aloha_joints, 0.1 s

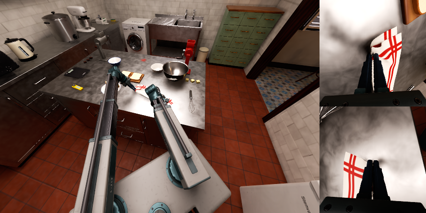R joints 9 11 22 -28 -89 -30, 466 -345 36, -6 -46 -89, -38 83 -41, 2. L joints -19 194 198 27 -84 -141, 789 -200 36, -5 -46 -88, 38 -83 41, 3. Torso joints 658. Camera 28 -38 703, 54 -31 -78, -49 -87 0
[-0.333, 0.194, 0.198, 0.475, -1.463, -2.457, 0.04, 0.152, 0.011, 0.022, -0.480, -1.556, -0.520, 0.03, 0.658]

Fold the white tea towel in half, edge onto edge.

[-0.333, 0.194, 0.198, 0.427, -1.502, -2.438, 0.08, 0.151, 0.012, 0.023, -0.426, -1.593, -0.536, 0.00, 0.658]
